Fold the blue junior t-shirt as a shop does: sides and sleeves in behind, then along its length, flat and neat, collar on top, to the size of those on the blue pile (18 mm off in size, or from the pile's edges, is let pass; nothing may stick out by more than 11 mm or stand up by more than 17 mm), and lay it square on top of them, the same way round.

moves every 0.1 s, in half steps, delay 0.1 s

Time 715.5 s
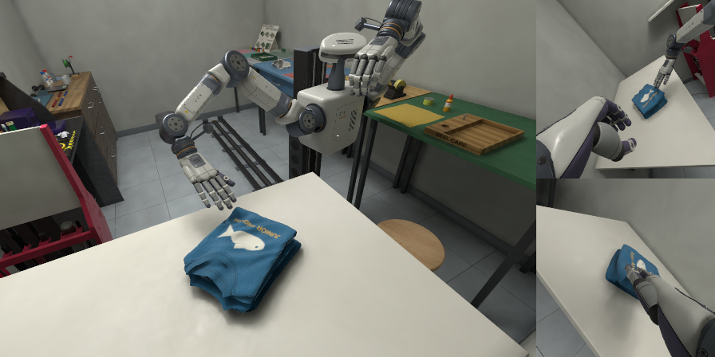C535 R448622396503600492572492431030t555604575i527644596m505653602r482645597l460621588e462553482 L554556421483597481568525569022t515472624i521434625m504435625r487433621l472432609e620541512

R510508501501494497500
R514514504501492497500
R514518504501492497500
R511522503498494497500
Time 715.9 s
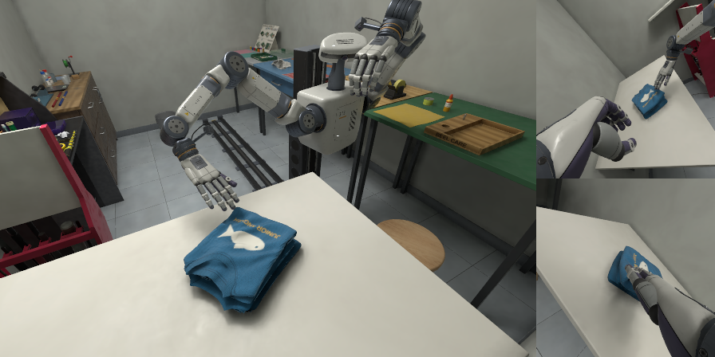C535 R450624396505600492574491433030t555604575i527644596m505653602r482645597l460621588e461553482 L554556421483597481568525569022t515472624i521434625m504435625r487433621l472432609e620541512

R506524503498496497500
R504526503498496497500
R502528503
R503530501
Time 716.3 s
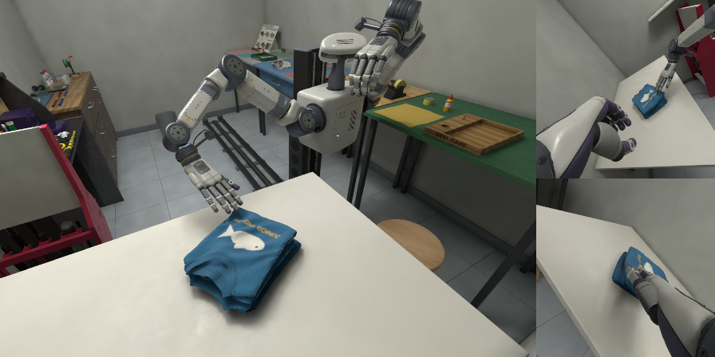C535 R451629397508599491576489436030t555604575i527644596m505653602r482645597l460621588e459556482 L554556421483597481568525569022t515472624i521434625m504435625r487433621l472432609e620541512

R501528502
R501524502
R499518503
R501512502
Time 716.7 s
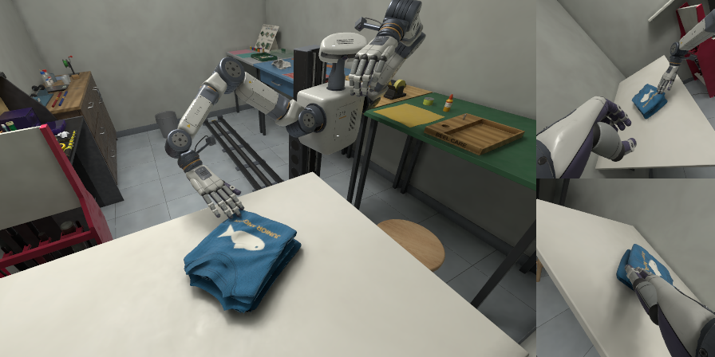C535 R452634397508599491576488436030t555604575i527644596m504653602r482645597l460621588e458558482 L554556421483597481568525569022t515472624i521434625m504435625r487433621l472432609e620541512

R501508502
R503504505
R502502508
R503500510m500500501
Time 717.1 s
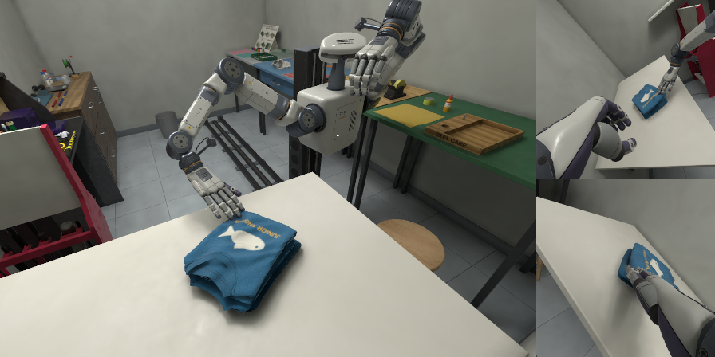C535 R452635397508599491576488436030t555604575i527644596m504653601r482645597l460621588e457558482 L554556421483597481568525569022t515472624i521434625m504435625r487433621l472432609e620541512

R503500510
R504500511
R504500511
hold
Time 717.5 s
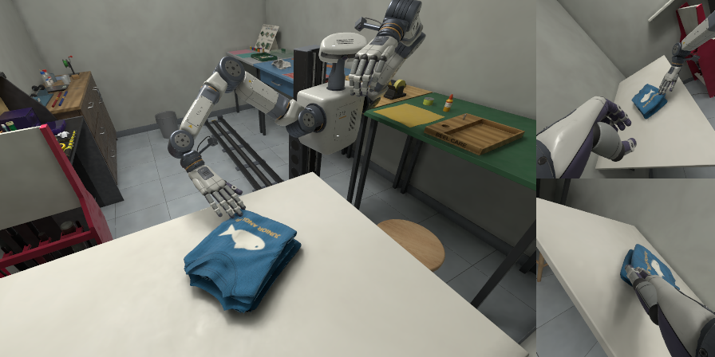C535 R453635399508599491576488436030t555604575i527644596m504654601r482645597l460621588e458557484 L554556421483597481568525569022t515472624i521434625m504435625r487433621l472432609e620541512

Rm501500500
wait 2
R500490500m501499500
R500480500l500499501
R499466498m501498501l500502497
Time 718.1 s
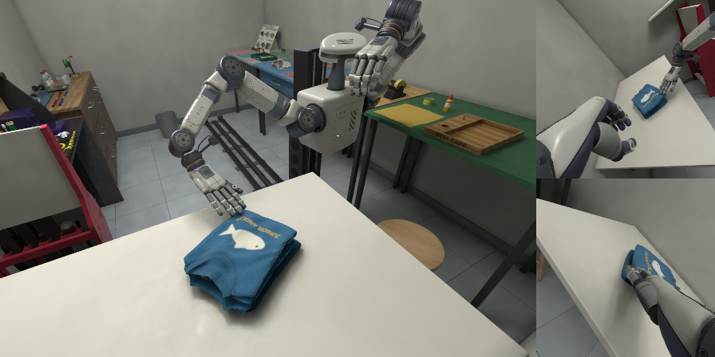C535 R453635400508599491576488436030t555604575i527644596m504654601r482645597l460621588e458557485 L554556421483597481568525569022t515472624i521434625m504435625r487433621l472432609e620541512

R500460496m500499501
R500456496m500500501
R500456496500502500500
R500456496
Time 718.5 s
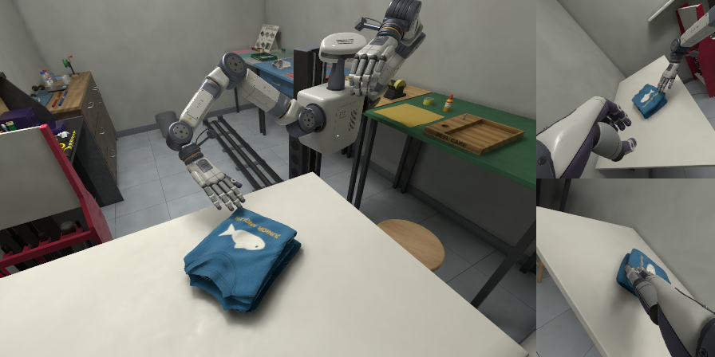C535 R453628399508599491576489436030t555604575i527644596m505653602r482645597l461620588e460554485 L554556421483597481568525569022t515472624i521434625m504435625r487433621l472432609e620541512

R500458496501504502500
R500464496
R499470494501504502500
R500482496
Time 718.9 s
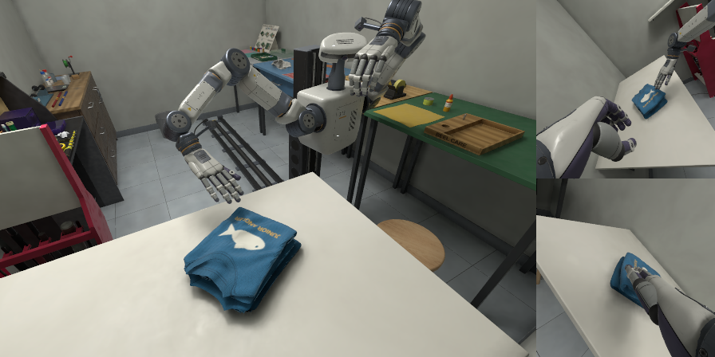C535 R453620399507599492575490434030t555604575i527644596m505653602r482645597l461621588e463551485 L554556421483597481568525569022t515472624i521434625m504435625r487433621l472432609e620541512

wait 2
R500500500
hold
R505500497
R513500490
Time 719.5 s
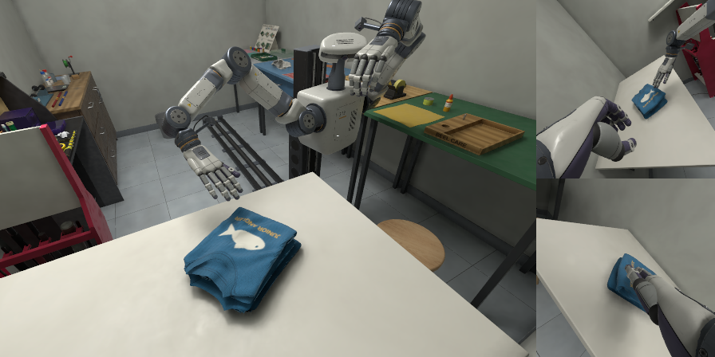C535 R453617398506599492574490434030t555604575i527644596m505653602r482645597l461621588e464550485 L554556421483597481568525569022t515472624i521434625m504435625r487433621l472432609e620541512

R522500481501502502500
R528502475
R532502471
R535504469498502501500
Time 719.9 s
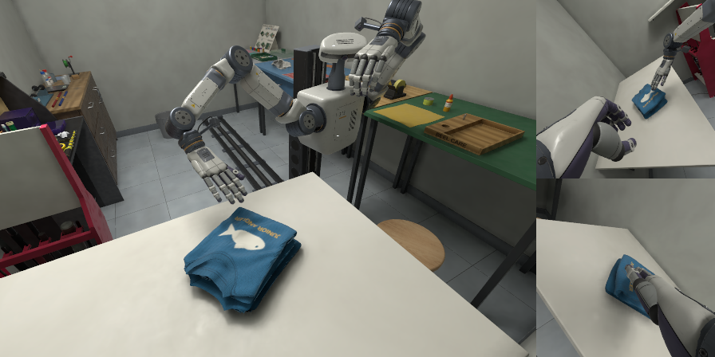C535 R457618395505600492574491433030t555604575i527644596m505653602r482645597l461621588e465549483 L554556421483597481568525569022t515472624i521434625m504435625r487433621l472432609e620541512

R537504468499502503500
R540504469499504503500
R542506465501504502500
R544508464500504500500
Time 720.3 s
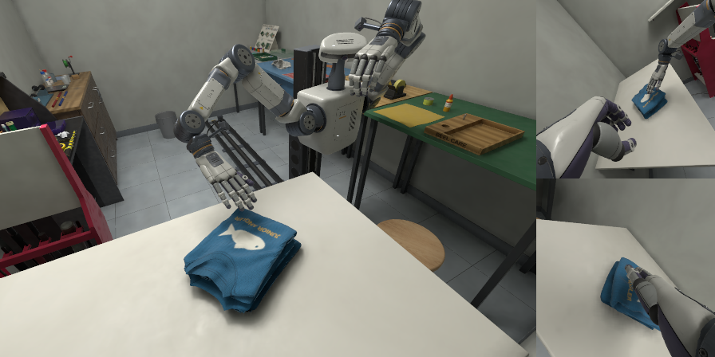C535 R464618389504600492572492432030t555604575i527644596m505653602r482645597l461621588e467548480 L554556421483597481568525569022t515472624i521434625m504435625r487433621l472432609e620541512

R546512463500506500500
R548514462501508502500
R549518464501508502500e510498474
R547522465501506502500e502504476
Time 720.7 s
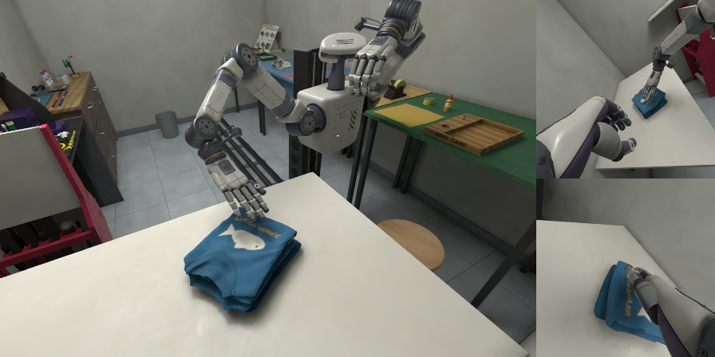C535 R472620382503600493570493429030t555604575i527644596m505653602r482645597l461621588e470546474 L554556421483597481568525569022t515472624i521434625m504435625r487433621l472432609e620541512

R538526470500506500500
R529526477
R521530484500504500500
R515532489
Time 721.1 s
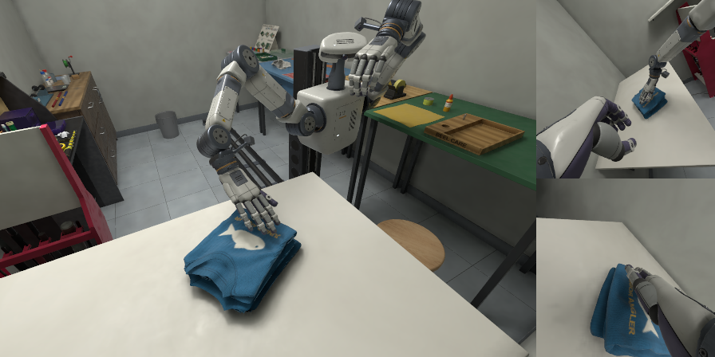C535 R479625376502600493567494426030t555604575i527644596m505653602r482645597l461621588e471547470 L554556421483597481568525569022t515472624i521434625m504435625r487433621l472432609e620541512

R507536492
R503536496
R501532497
R502520499
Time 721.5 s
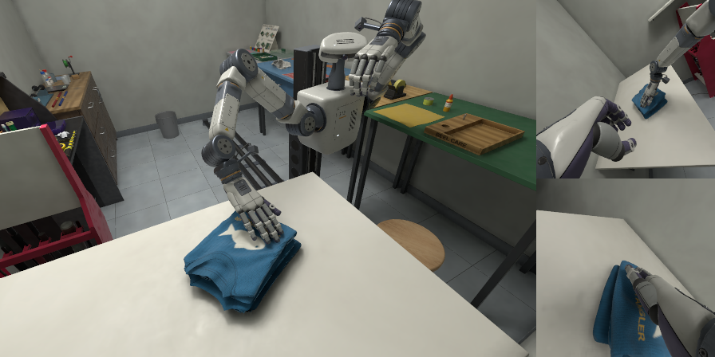C535 R480632375502600493567494426030t555604575i527644596m505653602r482645597l461621588e470549467 L554556421483597481568525569022t515472624i521434625m504435625r487433621l472432609e620541512

R503510496
R503504494m499500500
R501500490
R502500487
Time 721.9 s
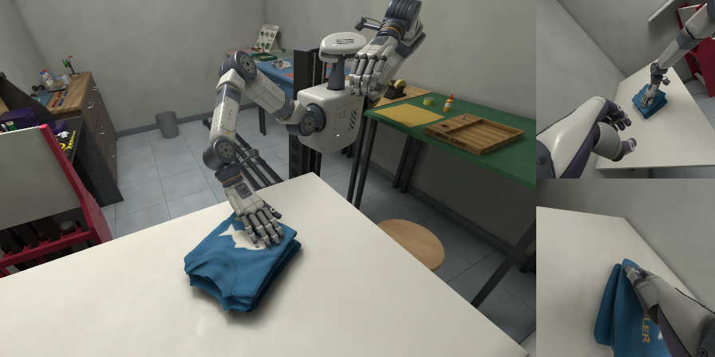C535 R481634374502600493567493426030t555604575i527644596m505654602r482645597l461621588e469551465 L554556421483597481568525569022t515472624i521434625m504435625r487433621l472432609e620541512

R499500487
R498502485
R496502484
R493502483m500499500
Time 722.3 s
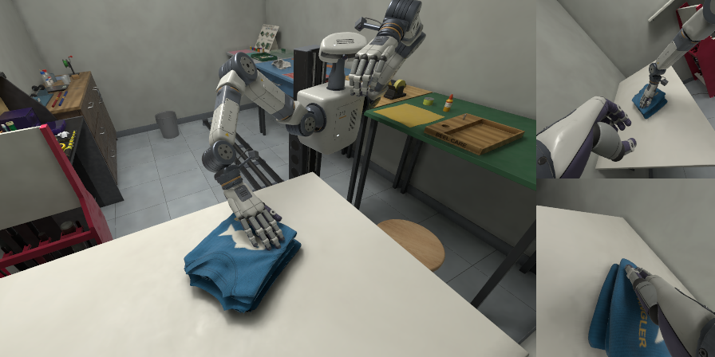C535 R481634372502600493567493426030t555604575i527644596m504654602r482645597l461621588e469551464 L554556421483597481568525569022t515472624i521434625m504435625r487433621l472432609e620541512

R492500482
R489500481
R489500481m499500500
R488502482
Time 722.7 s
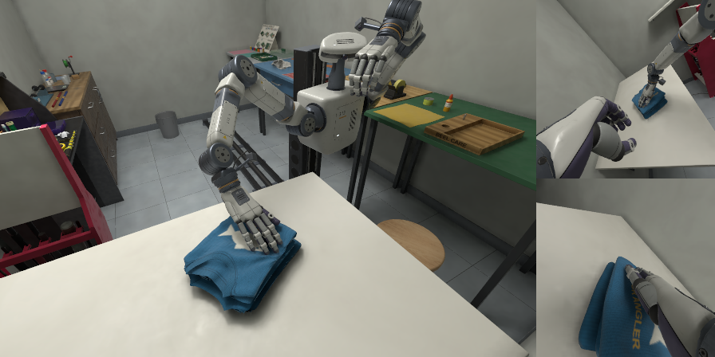C535 R479634368502600493567493426030t555604575i527644596m505653602r482645597l461621588e469553461 L554556421483597481568525569022t515472624i521434625m504435625r487433621l472432609e620541512

R489500481
R489500481
R489500481
R490502483
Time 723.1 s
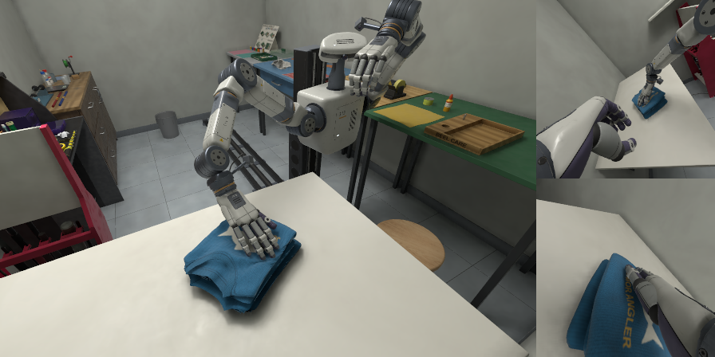C535 R477634365502600493567493426030t555604575i527644596m504654601r482645597l461621588e469555458 L554556421483597481568525569022t515472624i521434625m504435625r487433621l472432609e620541512

R490500483m499499501
R491500484
R493500488
hold
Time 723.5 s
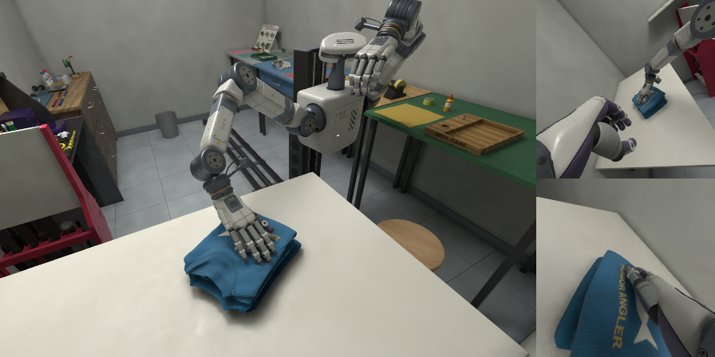C535 R475634362502600493567493426030t555604575i527644596m504653602r482645597l461621588e469557455 L554556421483597481568525569022t515472624i521434625m504435625r487433621l472432609e620541512

hold
hold
Rm500500501
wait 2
R497502495
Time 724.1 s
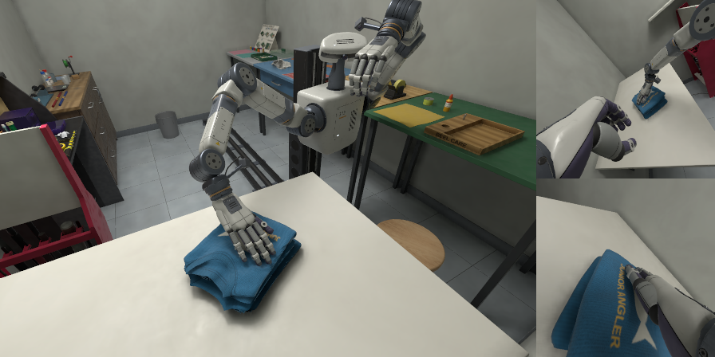C535 R475634361502600493567493426030t555604575i527644596m504654602r482645597l461621588e469557455 L554556421483597481568525569022t515472624i521434625m504435625r487433621l472432609e620541512

R495502491
R490502487
R489500484
R489500484
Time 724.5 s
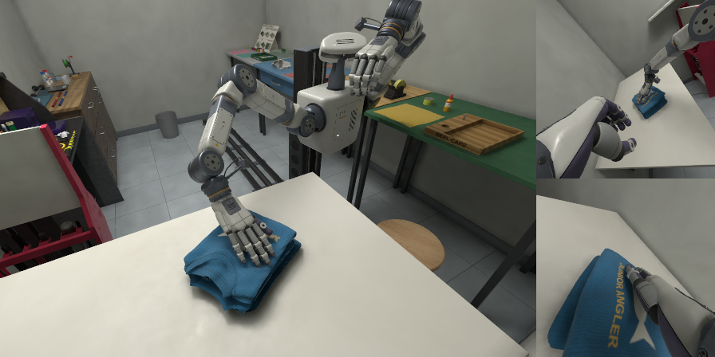C535 R474634360502600493567493426030t555604575i527644596m505654602r482645597l461621588e469558453 L554556421483597481568525569022t515472624i521434625m504435625r487433621l472432609e620541512

R490502483
R489502481
R489500481
R488500482
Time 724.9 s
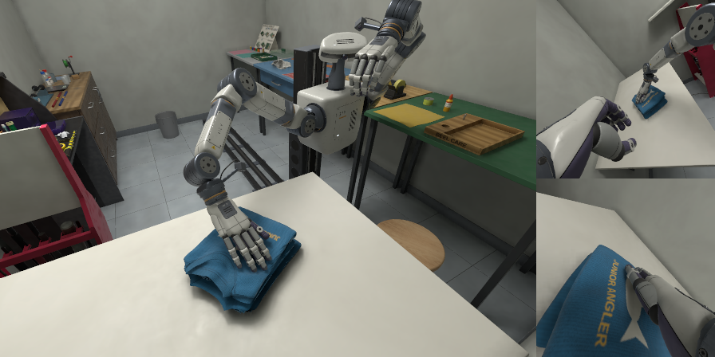C535 R472634357502600493567493426030t555604575i527644596m505654602r482645597l461621588e469560451 L554556421483597481568525569022t515472624i521434625m504435625r487433621l472432609e620541512

R488502482m499499500
R488500482
R489500481
R489502481
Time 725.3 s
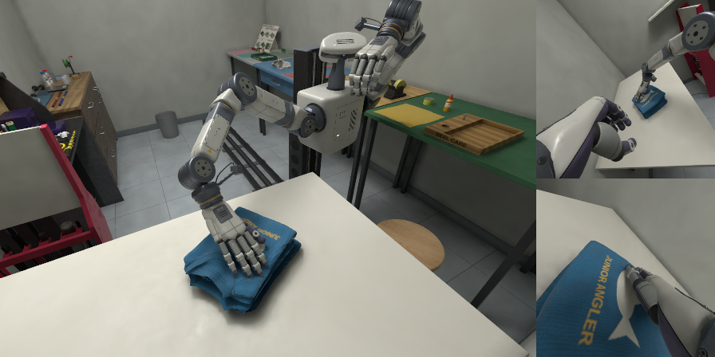C535 R470634353502600493567493426030t555604575i527644596m504653602r482645597l461621588e469563448 L554556421483597481568525569022t515472624i521434625m504435625r487433621l472432609e620541512

R489502481
R490500483
R490500483
R489500485
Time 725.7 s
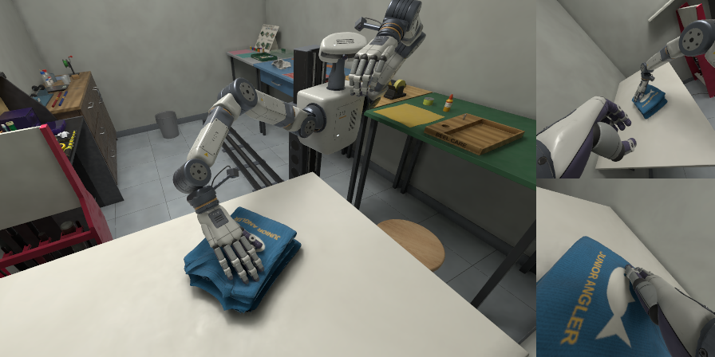C535 R468634350502600493567493426030t555604575i527644596m504653602r482645597l461621588e469566444 L554556421483597481568525569022t515472624i521434625m504435625r487433621l472432609e620541512

R490500487m499500501
R493500488
R494498490m500500501
R496486493
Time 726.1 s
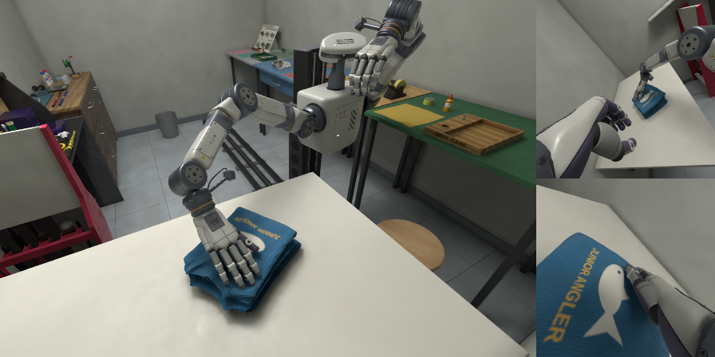C535 R466634347502600493567493426030t555604575i527644596m504654602r482645597l461621588e469569442 L554556421483597481568525569022t515472624i521434625m504435625r487433621l472432609e620541512

R496470497
R496462500
R493462504
R487468514499498498500m500500499
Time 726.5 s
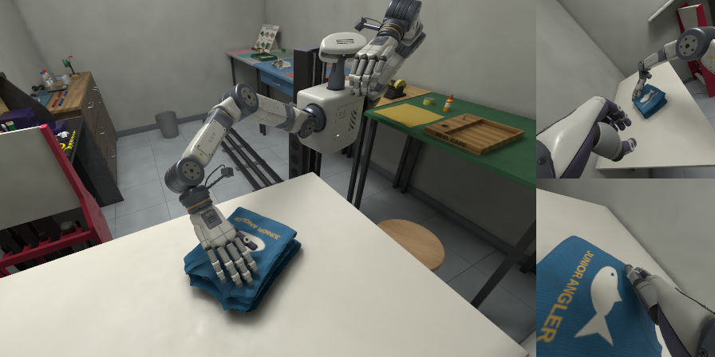C535 R466629346502600493567493426030t555604575i527644596m504653603r482645597l461621588e470568441 L554556421483597481568525569022t515472624i521434625m504435625r487433621l472432609e620541512

R478472526
R466476542496498497500
R459478553495498496500
R452482561494498494500
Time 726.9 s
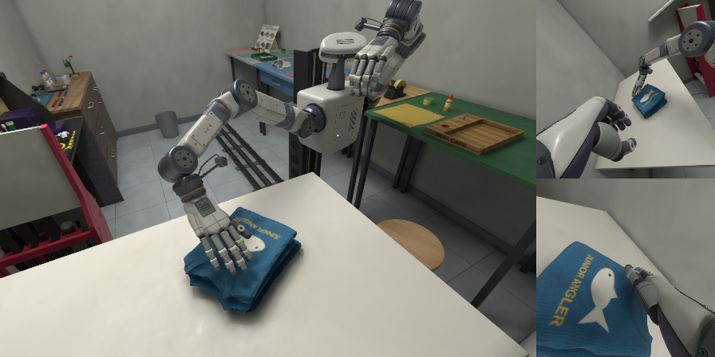C535 R462624351503600492567492427030t555604575i527644596m504653602r482645597l461621588e469566445 L554556421483597481568525569022t515472624i521434625m504435625r487433621l472432609e620541512

R449486565494498494500
R449494565494498494500
R449500565494496494500
R447508566494496494500
